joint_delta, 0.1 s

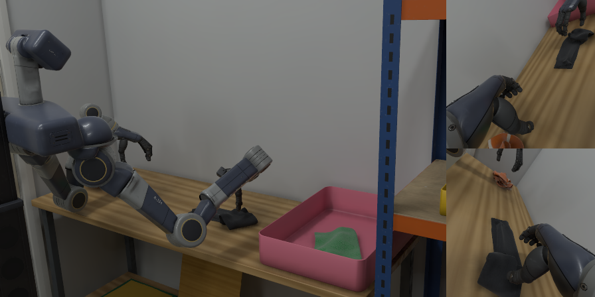R joints 34 50 -28 69 72 -95 -64, 563 -201 880, 8 22 -97, 31 92 24, 76, tips 15 1 124, 21 92 125, 4 92 125, -12 93 122, -27 92 108. L joints 19 36 -10 120 31 -111 -11, 466 187 963, 12 -6 -99, -90 41 -14, 70, tips 15 -4 124, 21 -89 125, 4 -89 125, -13 -90 122, -28 -91 108. Torso joints 508. Base. Camera -558 -1392 1522, 65 71 -28, 73 -69 -5

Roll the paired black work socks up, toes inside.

R550488514486537497463501t500500500m500500500r500499500l499503500 L500498500500499501499500t500500500i500500500m500499500l500500500 B500500500
